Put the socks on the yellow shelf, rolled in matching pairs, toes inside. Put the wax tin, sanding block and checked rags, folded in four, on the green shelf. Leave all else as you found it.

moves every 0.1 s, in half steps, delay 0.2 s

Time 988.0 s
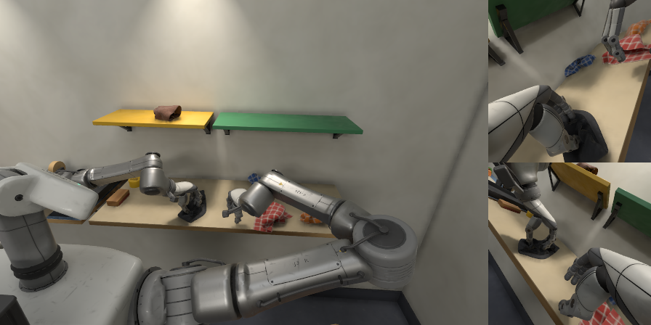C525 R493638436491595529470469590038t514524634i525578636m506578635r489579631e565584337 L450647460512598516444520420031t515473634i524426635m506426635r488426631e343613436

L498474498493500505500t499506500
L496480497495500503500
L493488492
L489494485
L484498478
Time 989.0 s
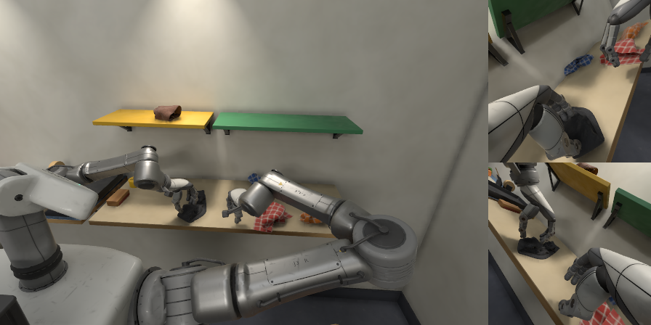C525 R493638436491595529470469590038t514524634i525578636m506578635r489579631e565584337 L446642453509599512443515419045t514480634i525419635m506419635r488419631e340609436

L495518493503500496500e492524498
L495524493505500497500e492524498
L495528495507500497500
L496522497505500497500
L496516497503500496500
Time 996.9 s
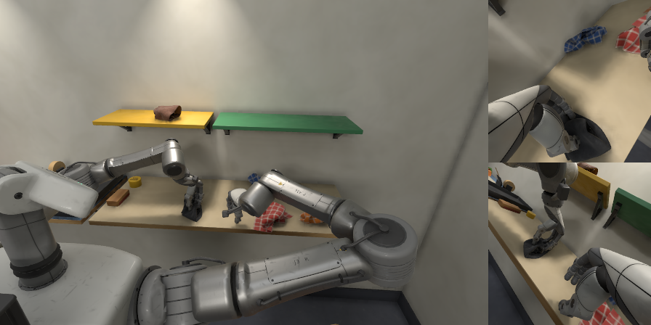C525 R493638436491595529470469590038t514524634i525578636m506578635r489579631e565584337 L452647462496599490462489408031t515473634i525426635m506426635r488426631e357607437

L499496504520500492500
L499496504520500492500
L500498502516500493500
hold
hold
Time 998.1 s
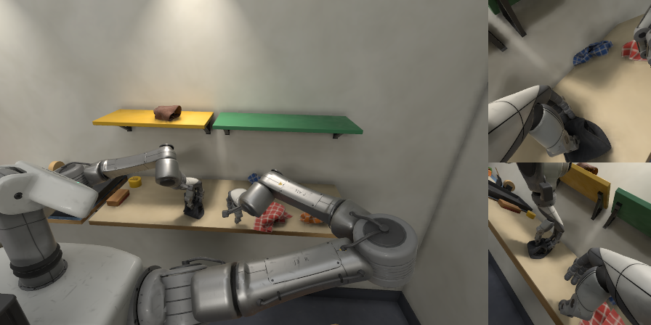C525 R493638436491595529470469590038t514524634i525578636m506578635r489579631e565584338 L453645464504600508462509408036t514476634i525423635m506423635r488422631e354606437

L498476500502498498500
L498480498
L494484491504492499500
L489488483504486499500
L486492479504482499500
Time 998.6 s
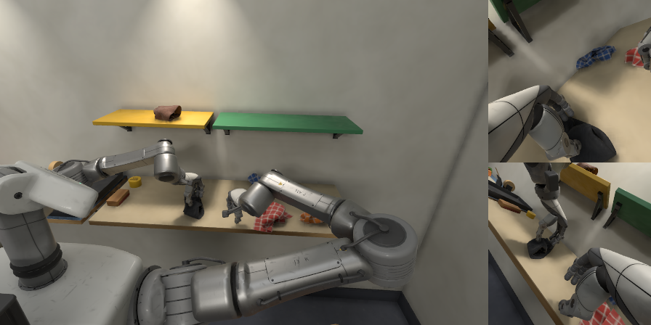C525 R493638436491595529470469590038t514524634i525578636m506578635r489579631e565584338 L453640465505599510464511407046t513480634i525418636m506419635r488418631e354603437

L488494481504482499500
L490496488
L495498495500496500500
hold
hold
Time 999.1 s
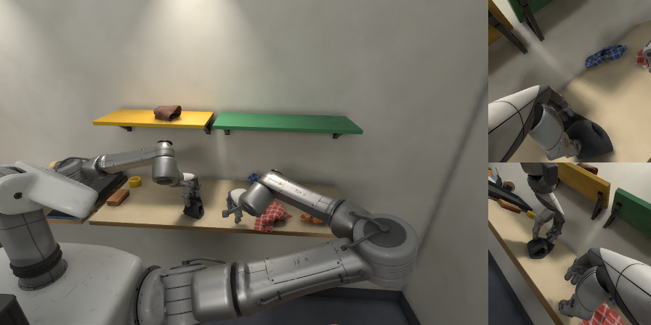C525 R493638436491595529470469590038t514524634i525578636m506578635r489579631e565584338 L450639461504599514476514404046t513480634i525418636m506419635r488418631e355601437

L504500503496502501500t500501500i500499500m500499500r500499500
L506504509493504503500m500498500
L508508512491506502500
L506510509491506502500t500501500i500499500
L503512505
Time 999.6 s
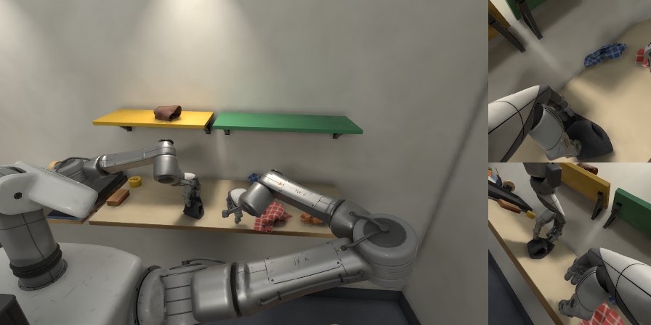C525 R493638436491595529470469590038t514524634i525578636m506578635r489579631e565584338 L451639463503599510474510404047t513481634i525418636m506417635r488417631e356602437

L498516500
L496518497
L498520498502500498500
L498522498
L498522498
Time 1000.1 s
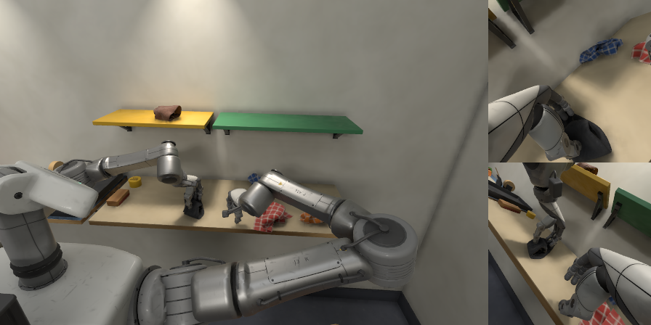C525 R493638436491595529470469590038t514524634i525578636m506578635r489579631e565584338 L452643463502600507472507404049t513482634i525417635m506417635r488417631e356604437

L498516500502500500500
L498512498
hold
hold
hold
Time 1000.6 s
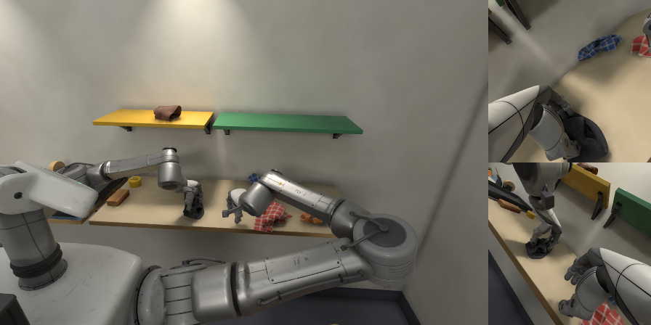C525 R493638436491595529470469590038t514524634i525578636m506578635r489579631e565584338 L452649463502600508472509404048t513482634i525417635m506417635r488417631e356607437

L496500499502500498500t500499500i500501500m500501500r500501500
L496500499505500497500t501496500i500505500m500505500r500504500
Lt501492500i500508500m500508500r500508500
L498500498504500499500t502489500i500510500m500510500r500510500
L498500498506500499500t502489500i500511500m500511500r500511500
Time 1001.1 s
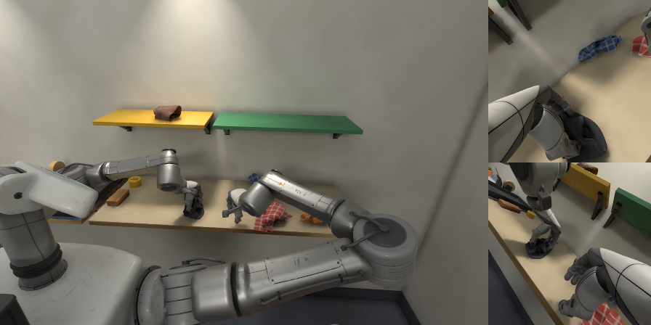C525 R493638436491595529470469590038t514524634i525578636m506578635r489579631e565584338 L452649463504599510472511405041t514479634i525421636m506421635r488421631e355607437

L499500496506500499500t502490500i500506500m500507500r500507500e502508502
L498500498505500497500t500497500i500506500m500505500r500505500e498510500
L498500498505500497500t500497500i500504500m500504500r500504500e498506500
L496500497504500499500t500499500i500501500m500501500e498504502
L498500498506500499500t501488497i499507498m500504499r500505500
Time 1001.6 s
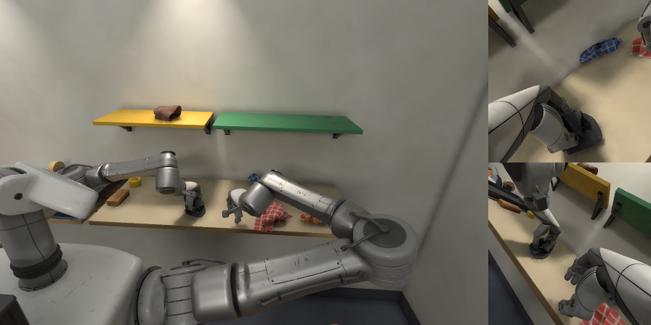C525 R493638436491595529470469590038t514524634i525578636m506578635r489579631e565584338 L452649463505599515472516405019t516468634i525433636m506432636r488432631e355608437

L498500498t502476492i498514495m500507497r500506500
L498500498504500499500t502475491i498515495m500508497
L496498497507500497500t501484494i499509497
Lt500490497i499507498m500503499r500502500
Lt499499500i500502500m500501501
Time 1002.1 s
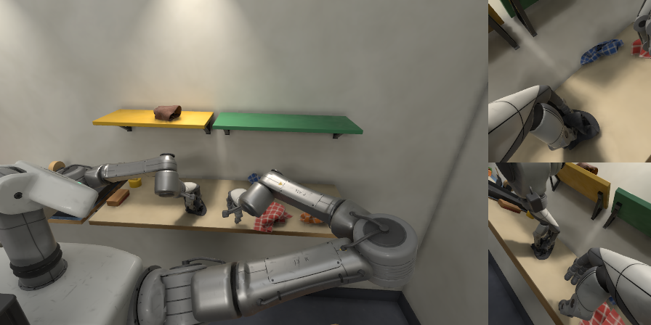C525 R493638436491595529470469590038t514524634i525578636m506578635r489579631e565584338 L452649463506598519473520406004t517458632i524438634m507437634r488439631e354608437

Lt499503501i500500501m500500501r500502500
Lt499505502i501499501r500502500
Lr500502500
L498500498i500501500m500501500
Lt500499500r500502500
hold
Li500501500m500501500
hold
L498498498500498500500i500502500
L497496493498498502500m500501500r500501500
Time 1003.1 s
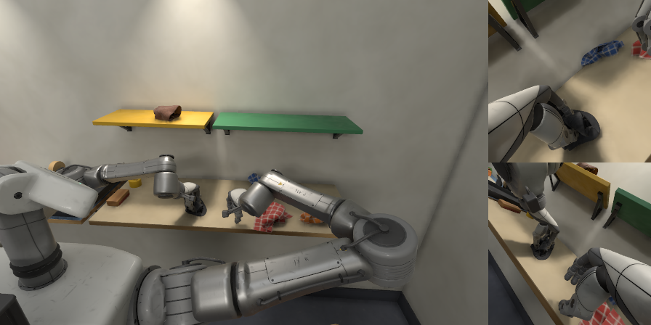C525 R493638436491595529470469590038t514524634i525578636m506578635r489579631e565584338 L452649463506598520473521406009t516463634i525437636m507437635r488443632e354608437

L497492487496496501500
L497490483491496502500m500502500
L496490481489496502500t500498500r500501500
L496488481489494504500
L496488481487494503500i500502499r500501500
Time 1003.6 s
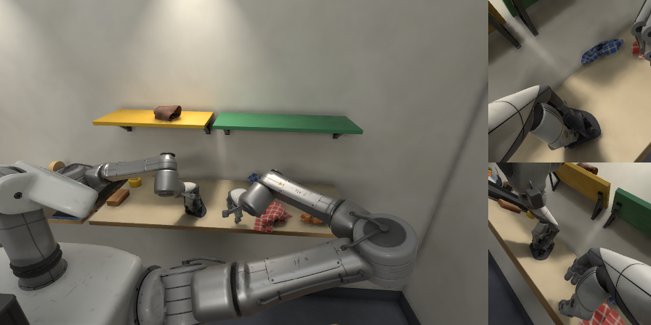C525 R493638436491595529470469590038t514524634i525578636m506578635r489579631e565584338 L452648461504599516475516405009t516463635i525438636m507438636r488444632e355607437

L497488483487494503500m500501499r500501500
L497490487485492503500t500497499
L496492489485492503500
L498494491483492503500i500501500m500501500
L497492493481492502500
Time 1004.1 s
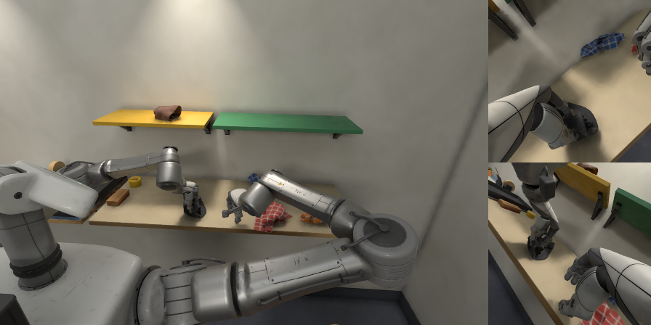C525 R493638436491595529470469590038t514524634i525578636m506578635r489579631e565584338 L451646456501600502482502402007t516463635i525439635m507439635r488445632e359605437

L497492495479492504500
L497494495479490504500
L499496496479490504500
L498496498477492501500e515492499
L496498501477494501500
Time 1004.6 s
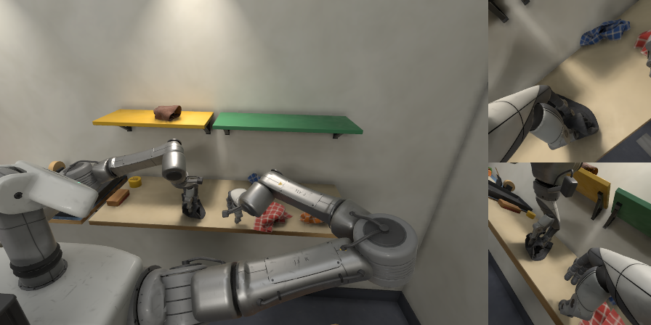C525 R493638436491595529470469590038t514524634i525578636m506578635r489579631e565584338 L451644454498599483490483402007t516463635i525439636m507439635r488445632e363605437

L495498503479494502500
L497502504479492502500
L497506505477494501500
L497508505478494499500e512504501
L496508507480494500500e510492500
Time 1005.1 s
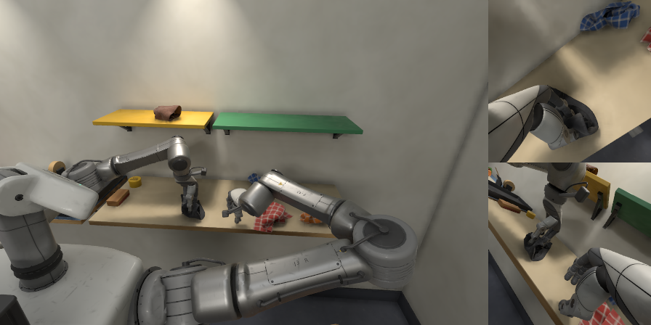C525 R493638436491595529470469590038t514524634i525578636m506578635r489579631e565584337 L450645454498593463496463407007t516463635i525439636m507439635r488445632e365605437

L497506505482496500500e509492498
Re500508502 L497506504486498499500
L497502504490498498500
L498498502496498499500
hold
